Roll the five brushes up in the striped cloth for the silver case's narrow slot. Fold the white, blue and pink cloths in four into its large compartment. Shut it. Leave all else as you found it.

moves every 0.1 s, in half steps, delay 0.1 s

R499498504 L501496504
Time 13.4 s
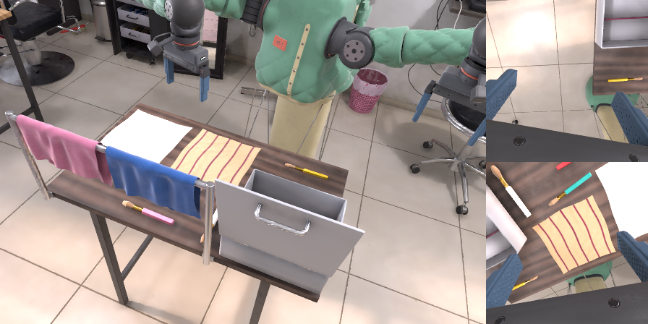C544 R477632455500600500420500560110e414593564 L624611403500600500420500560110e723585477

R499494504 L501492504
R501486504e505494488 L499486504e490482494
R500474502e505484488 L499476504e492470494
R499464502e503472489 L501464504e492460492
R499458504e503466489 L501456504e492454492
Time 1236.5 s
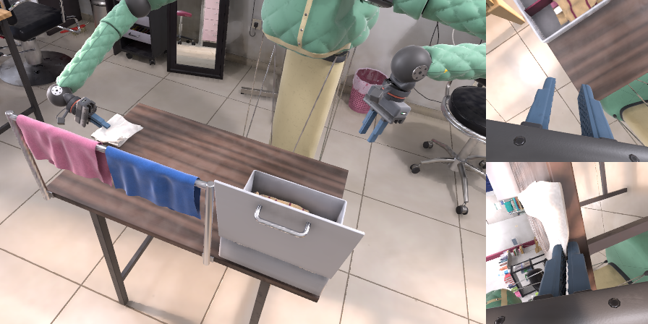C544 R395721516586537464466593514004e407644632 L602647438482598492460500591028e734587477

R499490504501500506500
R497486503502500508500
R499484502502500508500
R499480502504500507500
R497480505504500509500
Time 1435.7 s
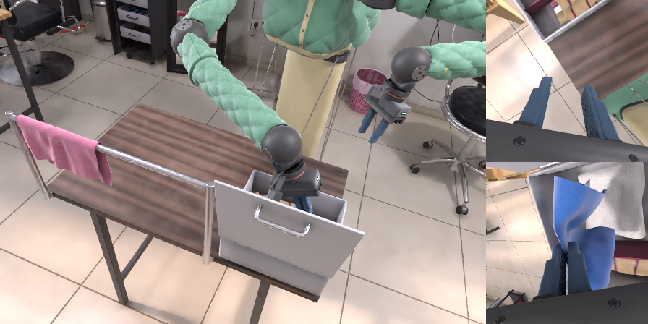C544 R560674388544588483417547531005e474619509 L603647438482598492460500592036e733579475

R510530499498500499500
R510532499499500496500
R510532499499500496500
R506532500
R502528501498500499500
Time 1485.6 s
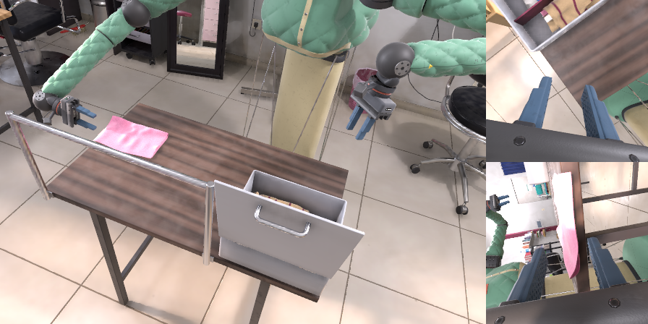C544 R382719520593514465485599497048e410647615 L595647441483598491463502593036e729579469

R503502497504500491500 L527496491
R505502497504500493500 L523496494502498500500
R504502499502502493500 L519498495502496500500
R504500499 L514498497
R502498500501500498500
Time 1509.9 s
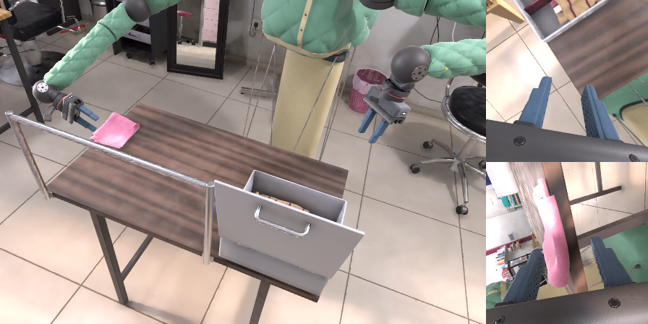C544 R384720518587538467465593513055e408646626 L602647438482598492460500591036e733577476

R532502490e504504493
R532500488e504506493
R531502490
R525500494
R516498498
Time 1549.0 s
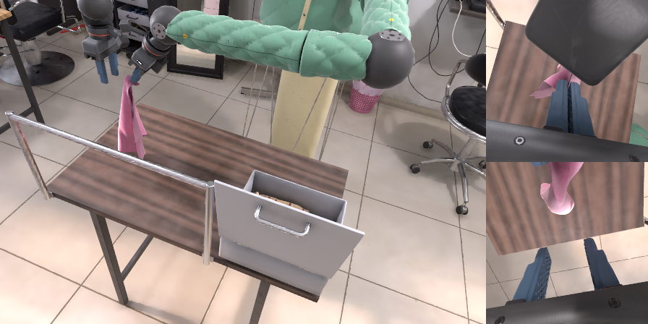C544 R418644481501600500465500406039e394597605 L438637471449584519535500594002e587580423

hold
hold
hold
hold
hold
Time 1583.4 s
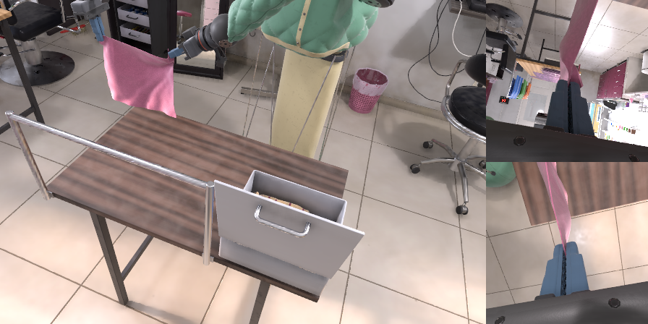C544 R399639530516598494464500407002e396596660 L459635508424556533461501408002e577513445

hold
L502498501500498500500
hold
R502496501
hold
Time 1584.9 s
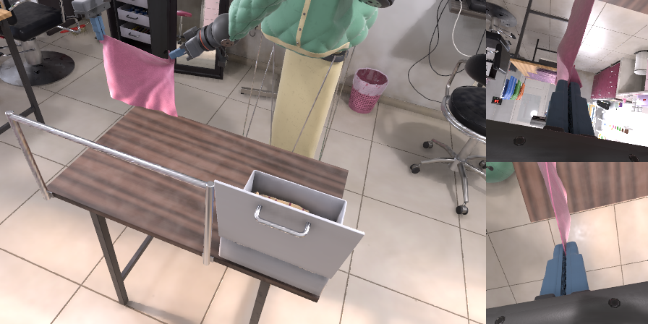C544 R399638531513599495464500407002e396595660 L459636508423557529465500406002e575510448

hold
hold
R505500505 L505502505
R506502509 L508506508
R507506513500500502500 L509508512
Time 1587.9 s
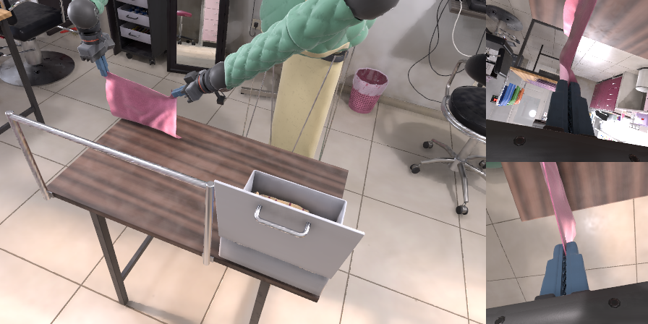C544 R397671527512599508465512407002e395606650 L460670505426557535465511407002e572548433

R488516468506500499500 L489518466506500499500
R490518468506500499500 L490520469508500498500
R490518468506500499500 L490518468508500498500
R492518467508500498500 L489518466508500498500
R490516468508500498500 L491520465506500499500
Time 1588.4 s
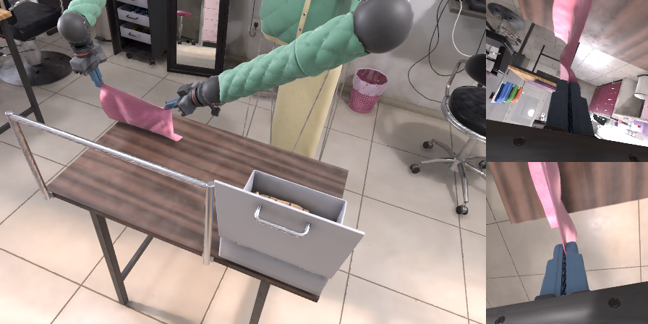C544 R394676519514598513465517408002e395610638 L457675497427557538465517408002e580562427

R490516469506500499500 L492518469506500499500
R496510483 L496508483504498499500
L501500496
R503496503500500502500 L501496504500500500500
R502496501 L503496503
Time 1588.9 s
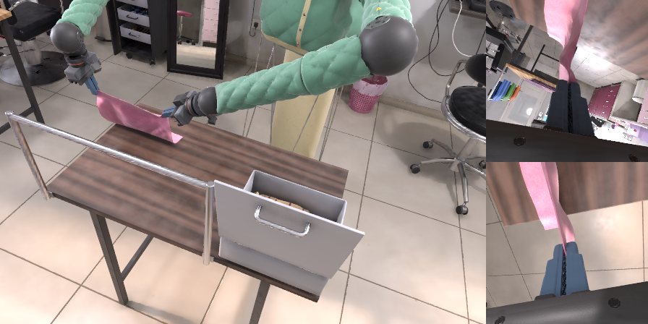C544 R392680513515597517466522409002e395613630 L455679491428556540466522409002e586572424

hold
hold
hold
L502498500
R502496500
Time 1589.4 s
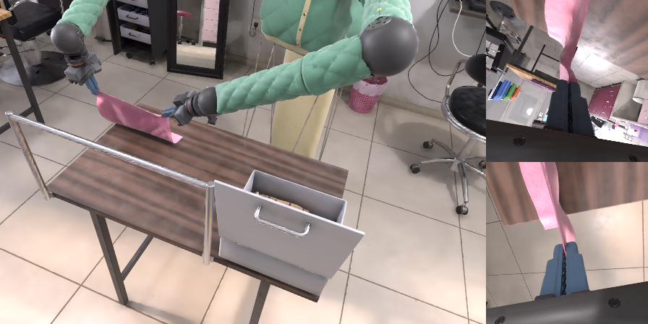C544 R392680513514597518465522409002e395613629 L455679491428556541466522409002e586573424

hold
L502496501
R502496501
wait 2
R501500496502500500500 L501500496502500500500
R497504488 L499504488
R495508481503500497500 L499510480504500499500
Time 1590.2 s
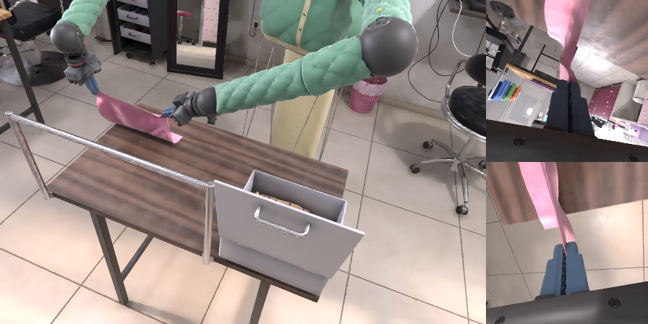C544 R392680513514597518465522409002e395613629 L454679491428556541466522409002e587574424

R495512479505500497500 L496512476506500499500
R494514475508500498500 L495516472508500498500
R491514471508500498500 L495516470508500498500
R490516469508500498500 L494518469507500496500
R491516471508500498500 L493516471507500496500
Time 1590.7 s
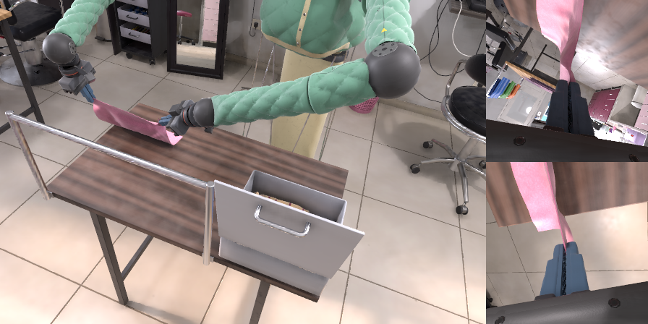C544 R389684506517596523466528410002e396616619 L453684484429555544466528410002e593587422

R491514471506500499500e509510430 L493516471508500498500
R490514469506500499500e511508429 L494518469508500498500
R490514469508500498500 L494516467508500498500
R492516469508500498500 L492514467508500498500
R491516471508500498500 L492516469508500498500
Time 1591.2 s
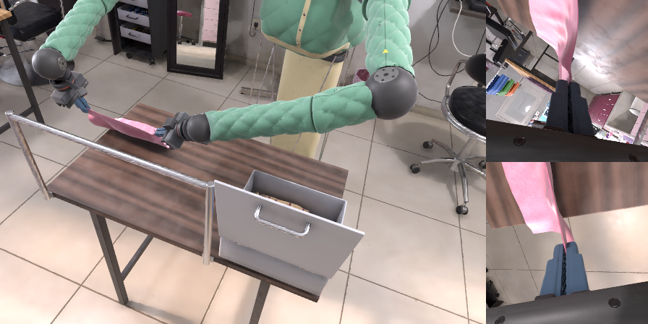C544 R386689498520593530467535412002e398617606 L450689475431554548467535412002e598600423

R491514471508500498500 L492516469507500496500
R491512471506498499500 L493516471505498497500
R493512473504498501500 L493512473506498499500
R495508479504500501500 L495510479506500499500
R496504483504500499500 L497506480
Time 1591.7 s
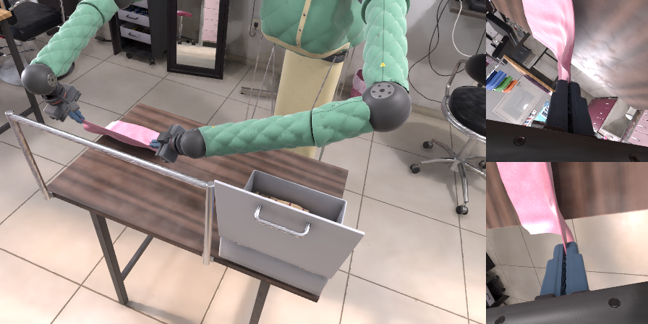C544 R383694491522591535468541414002e401620593 L447694468432552551468541415002e599610424

R497502486504500499500 L498504486502500500500
R498502490 L499502490502500500500
R500500494
hold
L502496501
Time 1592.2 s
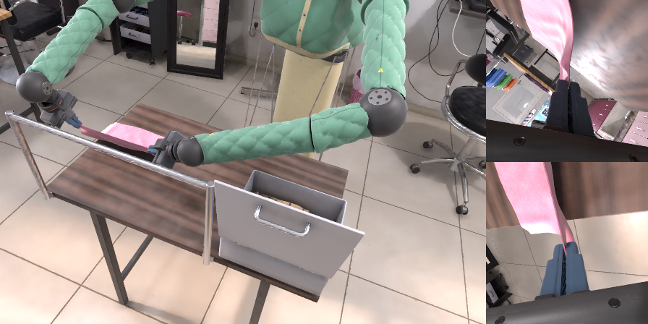C544 R382696487522590538468544416002e404620587 L446696463432551553468544416002e599614425

hold
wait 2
R503492503497500503500 L503494503496500501500
R504488509493500504500 L504490507490500502500
R506484515487500507500 L505486513487500505500
R509484518484498510500 L509484518483500506500
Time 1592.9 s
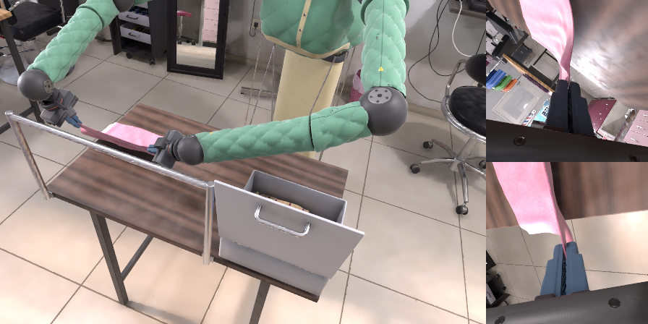C544 R382695487521591536468541415002e403620590 L446696464432552551468541415002e598612425

R510486522480498511500 L512486522479500507500
R510490524478498512500 L509486527475500508500
R511494528476500512500e489502554 L510494531475500508500
R512498532476500510500e490498567 L511496536473500509500
R513500536473500509500 L514498540473500507500
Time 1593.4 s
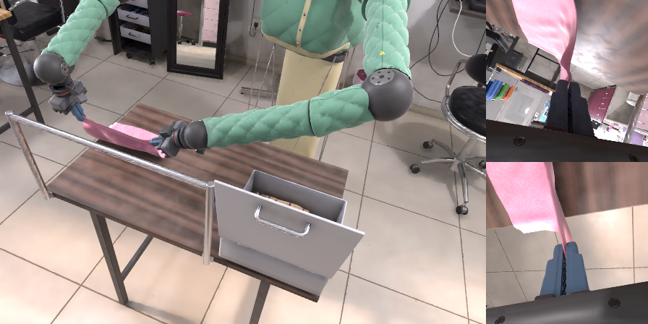C544 R384693493511598519466521409002e398619607 L448693470428556541466522409002e595599423

R514500538473500509500 L515498542471502507500
R514500538474500511500 L514500540473502509500
R513500536474500511500 L516500539473500509500
R514502531473500509500 L515504535473500507500e409434540
R514504530473500509500 L514506531473500507500e421458539
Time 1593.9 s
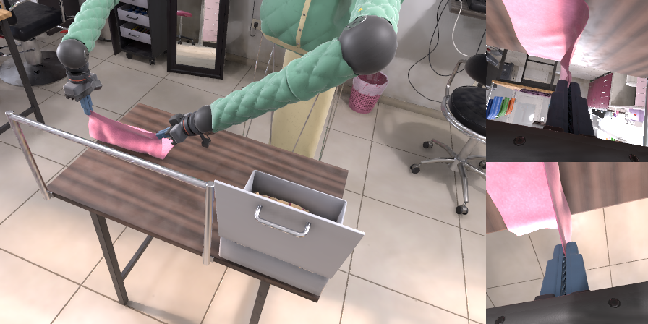C544 R387694503502600495465496406002e396618631 L451694480423558527465496407002e574571428

R514510530474502511500 L516514529473498507500e434482533
R513514528474500511500 L513514528473498507500e443496529
R513516526473500509500 L513516528473498507500e451508525
R511520526473500509500 L514520530473500507500e453520525
R511520528474500511500 L512522530472498505500e458530521
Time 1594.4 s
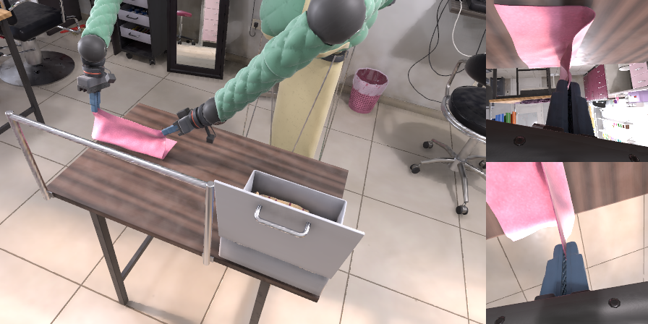C544 R389697510493596471466471411002e398617649 L454697488419558512466471410002e558564436

R511520526476500510500 L511522528474498505500e465538517
R512520524477500508500 L513522526476498504500e478548510
R511520520481500507500 L511520518480496503500e485548506
R508518516485500506500 L511518518484498502500e489548505
R506516515487500505500e505508505 L508514515486498503500e489540505
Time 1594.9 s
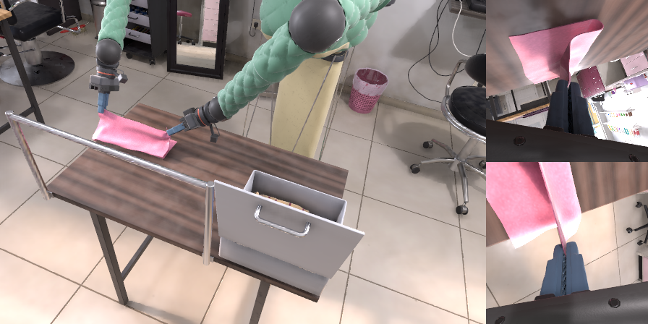C544 R392704516486587452469450419002e401617663 L456704495417556497469451419002e552572439

R505514513489500505500e507512511 L507514513488498503500e493540504
R506508509491500504500 L504508509492500502500e494530501
L506504507496500501500e500522500
hold
R502494500500500500500 L502496500
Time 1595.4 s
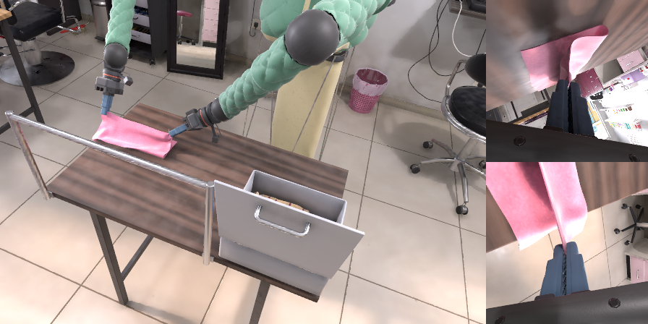C544 R393708519483582445471442424002e403618668 L457708498416554492471443423002e551580439

hold
hold
hold
R503502505498500500500 L505500503498498499500e497514503
R504506507496500501500 L506504507e502524500
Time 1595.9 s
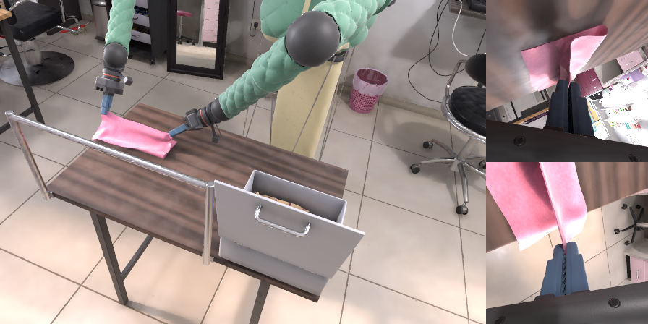C544 R393707519483582445471442424002e403618668 L457708498416554492471443423002e552580439

R505510511494500501500 L507508511496498499500e505530497
R507514513495500503500 L507512511495498497500e504536499
R507514513493500504500 L507512511495496497500e499532502
R507512511493500504500 L507510511496496499500e499530502
R507514511492502502500 L509514510496498499500e502536501
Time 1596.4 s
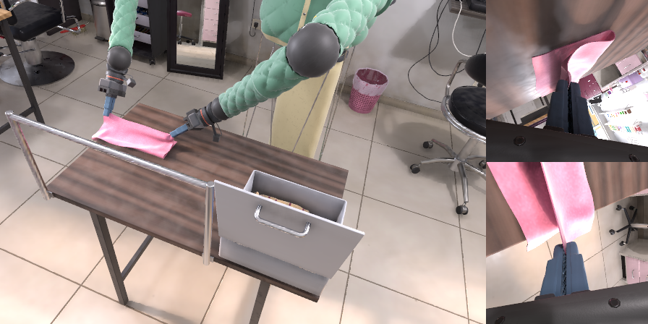C544 R393711522482578440472438427002e404619671 L458711500418555487472441425002e553586438

R506514507492502502500 L508514508495498497500e502534501
R506514507493500504500 L506514507497496497500e502532501
R506510507493500504500 L504512507498496499500e504534501
R503506505495500503500 L503508505498498499500e508534500
R503504503 L505506505e512528497
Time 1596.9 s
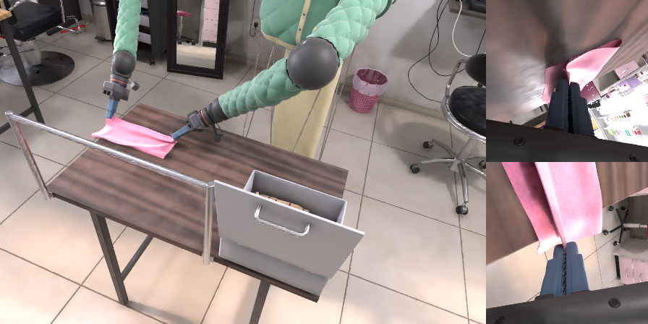C544 R394715524480574436473433431002e406621674 L458714502419556484472439426002e555594438

R502500501498500500500 Le504518501
L504500499
hold
hold
hold
R504496501500500500520 L502498501500500500518
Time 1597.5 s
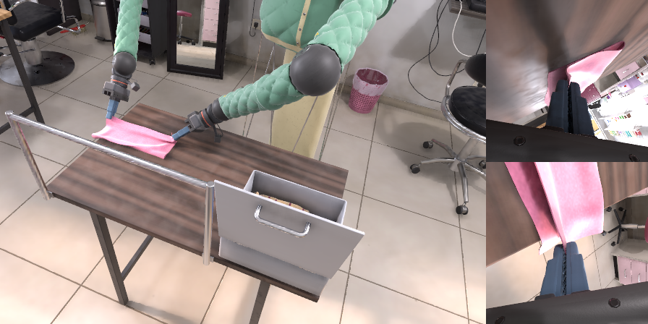C544 R394716524480573435474432432002e407622674 L459716502419557484472439426002e557598437

hold
hold
R502498500
hold
hold
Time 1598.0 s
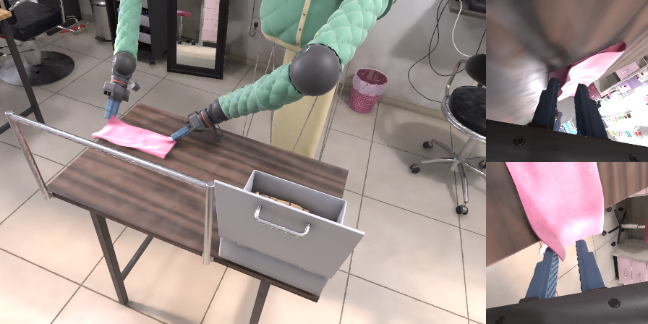C544 R394716524480573435474432432022e406622674 L459716503419557484472439426020e557598437

hold
hold
R502496501
hold
hold
R504496501
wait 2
R503494505 L507494502e506510499
R506492509 L513492503e517518494
R507490513 L520490505e526522489
R508488515 L520486507e526520489
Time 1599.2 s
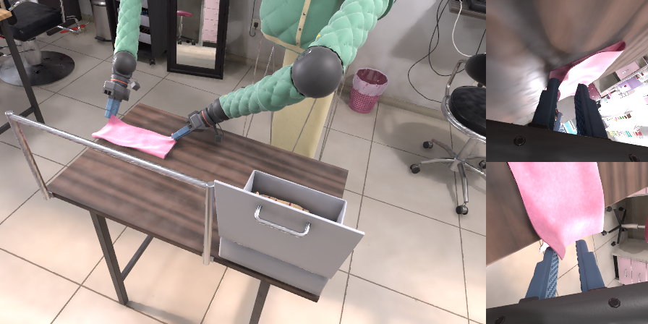C544 R394716525480573435474432432022e407621675 L459715503419557484472439426020e559599436

R508486516 L522482507e527520491
R508486516 L522484507e527518491
R506484517 L522484507e527518491
R508484515 L520482505500500500500e527516491
R507484513501498498500 L519480503501498498500e528510489
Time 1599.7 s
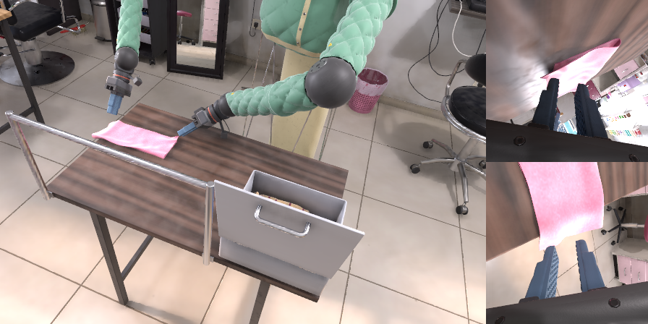C544 R396713529480573435474432432022e407618679 L465712505419557483472439426020e567603433

R505482513503498497500 L519478501503498497500e528506489
R505482513503498497500 L519480503505498497500e526504489
R507480511503498497500 L517480502505498497500e524502490
R504480509 L515480502503500497500e513496495
R504484507501498498500 L513484501503500497500e505490497
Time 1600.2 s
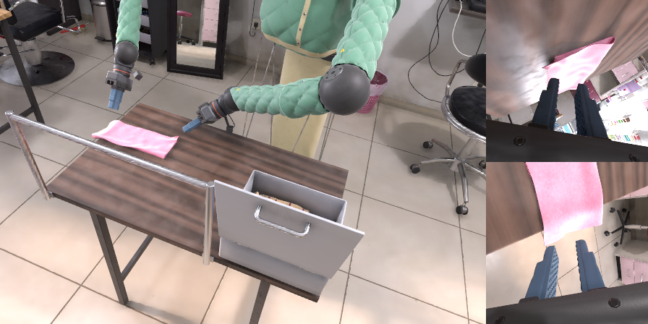C544 R397709532483575436473434430022e407613681 L469707505421560484472442424020e576605430

R503486505 L511486501
R503490503502500500500 L508488500501498498500
R505494503502500500500
L502494500500500500500
hold
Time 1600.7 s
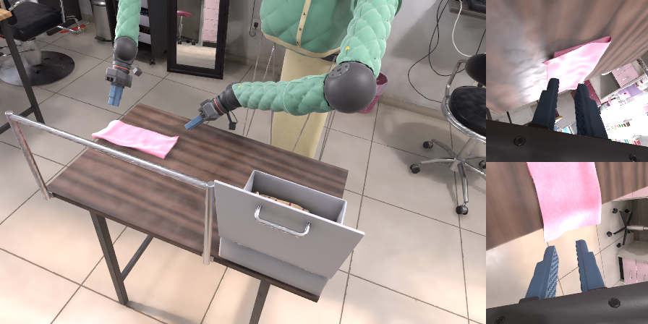C544 R397706533484576437473435429022e406610682 L471704505423562484471444422020e577602429

hold
R500496502501502496526 L502488500501504504516
R497496503502504491500 L500476498501508506500
R495496503503504487500 L501468496502510508500
R493494504502506485500 L500462494501512510500
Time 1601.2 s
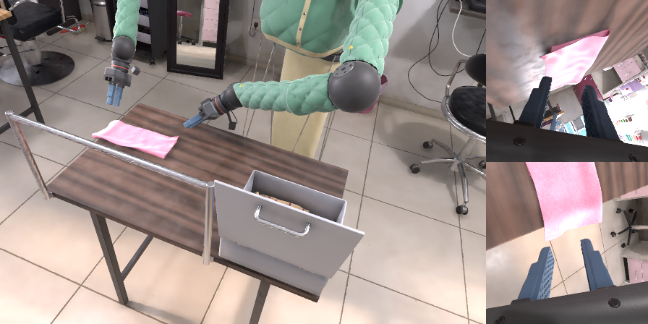C544 R396706534486577438469437429043e406610682 L471701505421560488469444423036e579601428

R493494504502506483500 L502458493501514510500
R491496504503508481500 L504450491501518512500
R488494503505508478500 L505446488502520514500
R489494505506510474500 L509442485500522515500
R486496503505510472500 L514440484498524515500
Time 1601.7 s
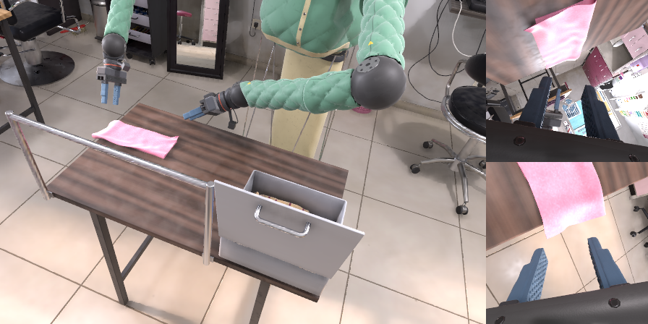C544 R393706534497581441453447429048e405608681 L471690502414551501464441428036e589595424

R486496503505510470500 L521436478496526516500
R486496503504512468500 L527434477494528516500
R488494501506512467500 L532436479491528515500
R487496499506512467500 L538436480489528515500
R487496499507512469500 L542440479489528513500
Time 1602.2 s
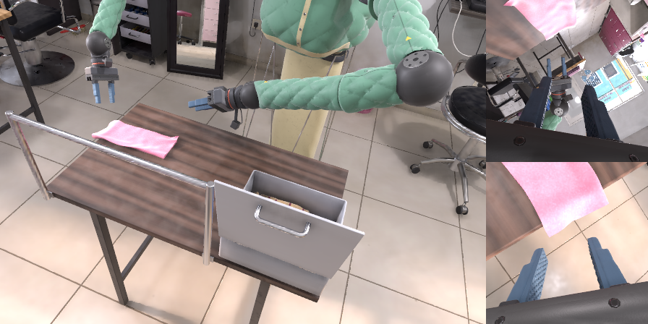C544 R389706535515582445433467433048e404608679 L478673497410540519457431441036e610588420

R488498501511510470500 L546446478486528512500
R487498499512510468500 L552448476482528511500
R489500497515510469500 L556454477482528509500
R488502495515510469500 L560458476482526509500
R486500495515510469500e490526453 L564464475479526507500
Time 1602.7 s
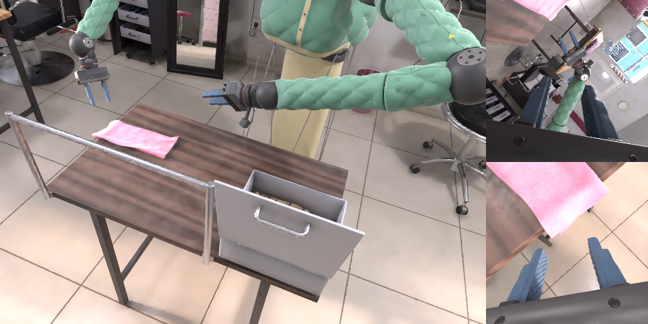C544 R386706535531581451422492438048e403612674 L489661492413536534452421461036e636584419

R488502495515510469500e490524451 L564468477478524504500
R486502493513510470500 L566472477478522502500
R487506491515510469500 L570476474475522500500
R487504491515510469500 L573480471473522499500
R489504488515510469500 L575482470472522497500
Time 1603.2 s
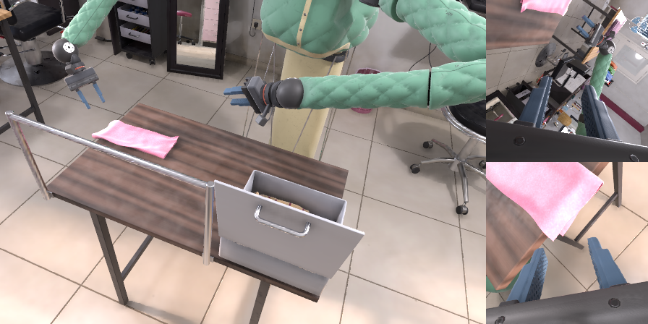C544 R381708532551575458419526447048e401617664 L508653484422543545449415493036e660582424

R489506490515510471500 L575490470474520496500
R491506490515510471500 L578492466474518494500e564476525
R493506489513510470500 L579494463473516492500
R493506489513510470500 L581494461473516490500
R495506489515510469500 L583498460472514487500
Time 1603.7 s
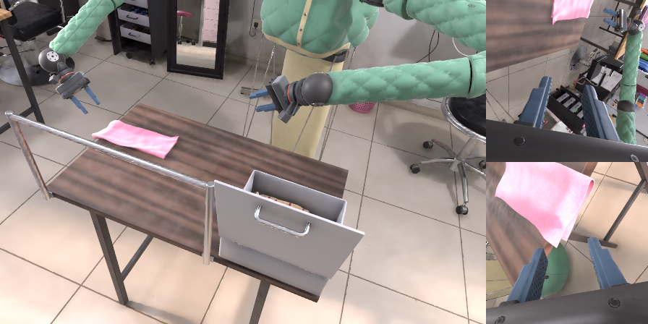C544 R378710529567564462426554460048e401624653 L528651475432558544446419522036e681575432

R497504488515510469500e500528436 L584498458472512487500
R499506490515510469500 L586498455472512487500e559502537
R501506489515508469500 L588498455471510485500e564508539
R504506491513506470500 L588498455473508482500
R506508490513504470500 L587498453475506482500
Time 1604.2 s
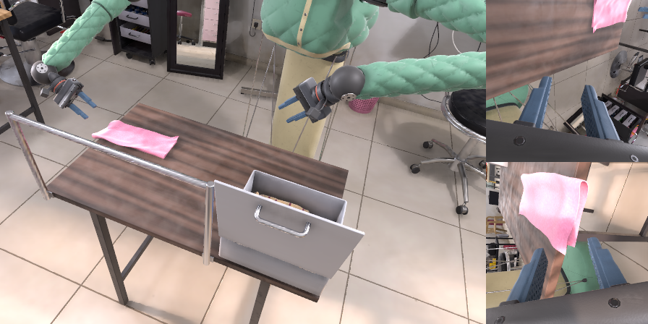C544 R377712526580548464442578475048e401631640 L550651463444576533440435547036e701574443

R508510490515504469500 L587496453475506482500
R507510488515502469500 L586494455475504482500
R508512490513502472500 L580494459477502481500
R510510491512504474500 L575494464481502482500
R511510493511504477500 L570492468483500482500
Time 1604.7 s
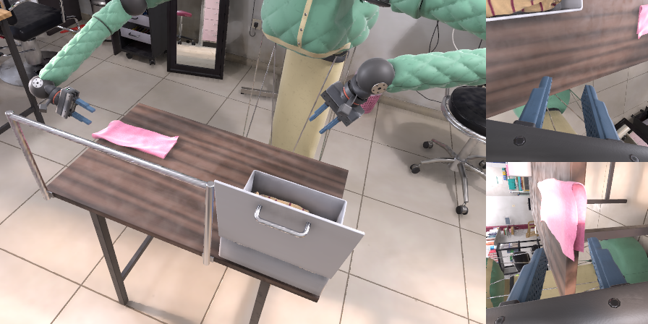C544 R378716523589529466465593487048e405639626 L572651451459590517433458561036e717578457

R511510493509502479500 L565490473483500484500
R511510493510502481500 L558490477486500485500
R511508493508502482500e524536448 L554490478486498487500
R509508494508502483500e524536450 L550490479488498486500
R509506496507502486500e521528453 L543490483489498488500
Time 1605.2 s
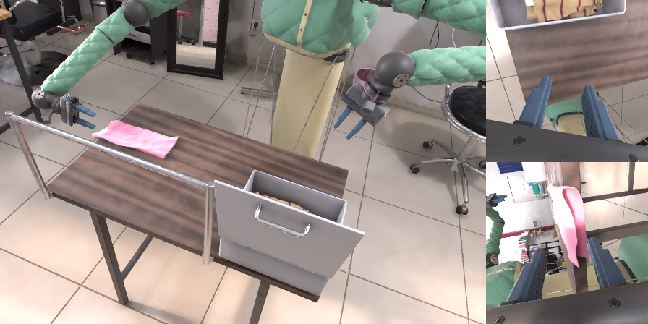C544 R381719521593515466482598496048e409646617 L589649444472596504428476565036e727581467

R507504496505502486500e520522456 L536490487491500490500
R508504498505502488500e520524458 L532492490492500492500
R506504499504502491500e519522462 L527494491494500493500
R506500499502500493500 L519494495495500495500
L512496497
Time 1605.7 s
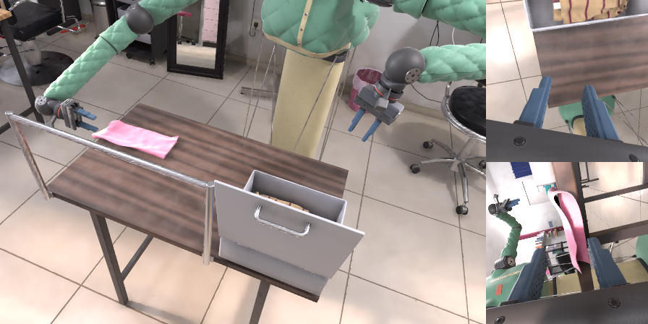C544 R382721520593507465493600502048e413652612 L597647440479598498426486566036e731583472

L504496501
hold
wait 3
L499496504
L497496505
hold
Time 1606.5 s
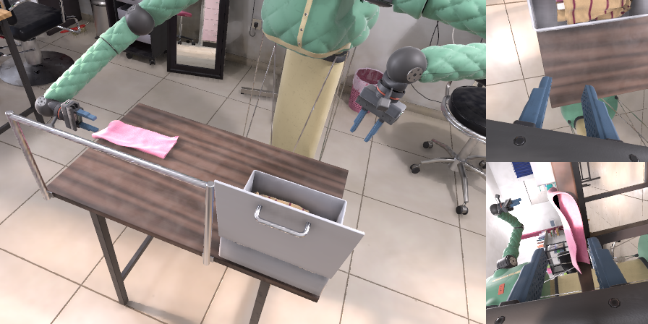C544 R382721520593507465494600502048e413652611 L598647440480598497426487566036e732584473

hold
hold
R506500500500500500504
R512504499
R519506495
R523504494
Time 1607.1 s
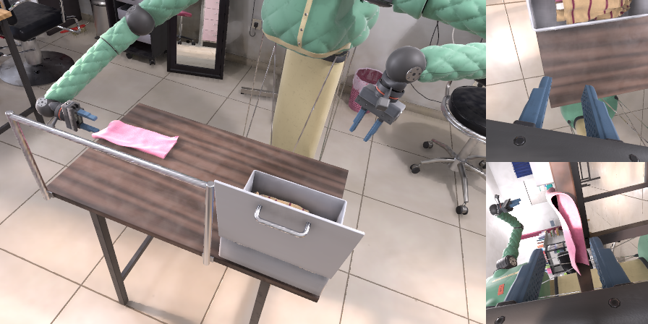C544 R383721519593507465494600502052e414653611 L598647440480598497426487566036e731584473

R525502494
R525498494
R525496494
R525494494
R523494494
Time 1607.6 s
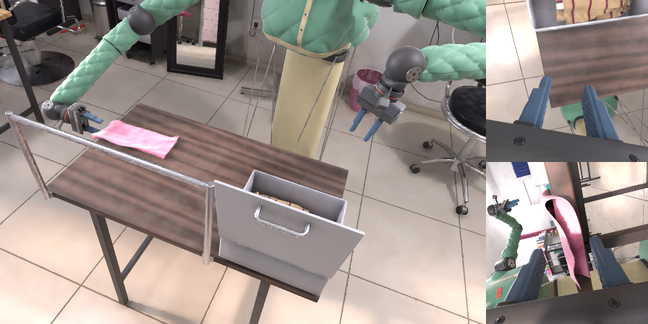C544 R390722517594507465494600502052e414654615 L598647440480598497426487566036e731584473

R519492495
R516490496
R510490499
R504494501
hold
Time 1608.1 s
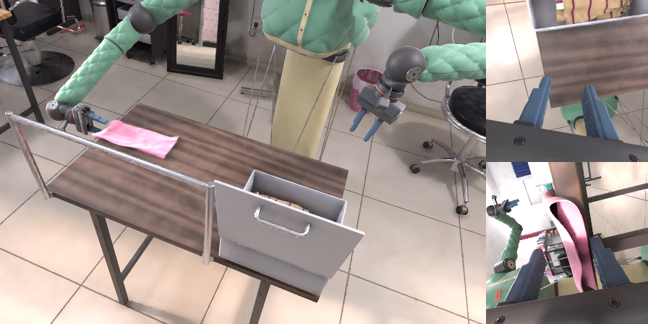C544 R394721515594507465494600502052e414654619 L598647440480598497426487566036e731584473

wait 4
R499496504
hold
hold
R500498502
hold
R500498502500500500497
